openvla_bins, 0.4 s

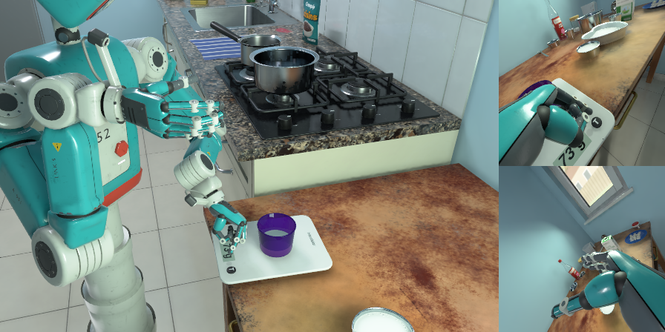R -52 -82 500, 89 -30 35, 46 56 -69, 63, tips 10 -8 81, 14 69 82, 3 70 83, -8 70 80, -19 69 68. L -35 155 813, -7 100 -2, -99 -6 11, 0, tips 14 -29 53, 11 -32 82, 4 -29 49, -7 -26 44, -15 -26 40. Camera 616, -1 -86 -51

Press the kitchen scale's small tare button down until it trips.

128 128 128 128 128 128 255 128 128 128 128 128 128 128 128 128 128 128 128 128 128 128 128 89 105 128 128 128 0 128 128 128 128 129 128 128 128 128 128 128 128 128 128 128
